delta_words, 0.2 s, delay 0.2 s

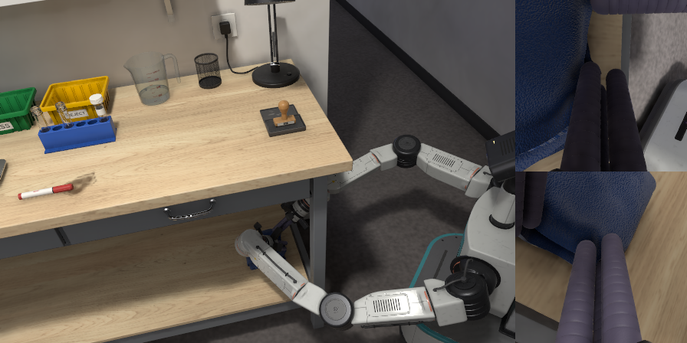R -34 1311 1196, -73 67 -17, -65 -74 -15, 8. L -10 1330 1129, 50 70 51, 63 -70 34, 8. Camera 1605, -5 64 77, 100 9 0

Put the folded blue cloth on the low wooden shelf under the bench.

R right 0 close 4 L up 15 tipaway 0 close 8
